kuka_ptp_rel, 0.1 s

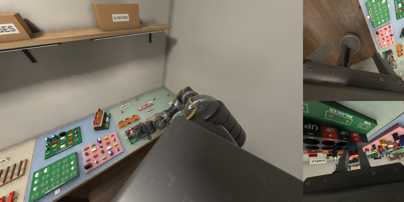R joints 37 56 -96 106 15 -34 67, 471 -295 68, 67 24 -70, -35 94 0, 25. L joints 152 36 -129 120 -69 42 -166, 420 290 559, 0 0 -100, 50 -87 0, 110. Torso joints 926. Base. Head -52 44. Camera 100 -65 806, 44 -57 -69, -79 -61 0

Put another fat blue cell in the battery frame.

R: GRIP(39.7)
L: PTP_REL {A1 0.04, A2 0.03, A3 0.01, A4 0.05, A5 0.00, A6 0.00, A7 0.03}
